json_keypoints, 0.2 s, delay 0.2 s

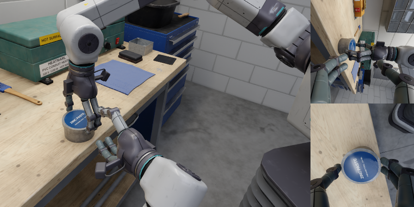R 632 -356 956, 4 -7 -100, -50 86 -9, 85, tips 0 -55 145, 12 47 147, -12 48 146. L 590 -221 1020, 34 -93 -15, 6 -14 99, 65, tips 0 42 145, 12 -40 147, -12 -40 147. Camera 663 201 1366, -35 -77 -53, -94 33 13
{"right": {"points": [626.9, -347.1, 1075.6, 658.4, -401.2, 960.5, 605.6, -310.9, 951.5], "thumb": [0.0, -54.6, 145.4], "index": [11.5, 46.8, 146.5], "middle": [-11.5, 48.1, 146.5]}, "left": {"points": [549.9, -109.6, 1038.8, 592.8, -227.2, 1062.4, 588.1, -214.9, 978.1], "thumb": [0.0, 41.9, 145.5], "index": [11.5, -40.5, 146.7], "middle": [-11.5, -40.5, 146.7]}}

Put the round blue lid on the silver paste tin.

{"right": {"points": [632.0, -357.2, 1071.6, 655.1, -396.4, 951.7, 609.7, -318.4, 951.4], "thumb": [0.0, -44.1, 145.8], "index": [11.5, 39.1, 146.5], "middle": [-11.5, 38.3, 146.4]}, "left": {"points": [550.1, -110.1, 1038.7, 593.1, -227.7, 1062.4, 588.3, -215.4, 977.8], "thumb": [0.0, 42.0, 145.4], "index": [11.5, -40.8, 146.7], "middle": [-11.5, -40.8, 146.7]}}
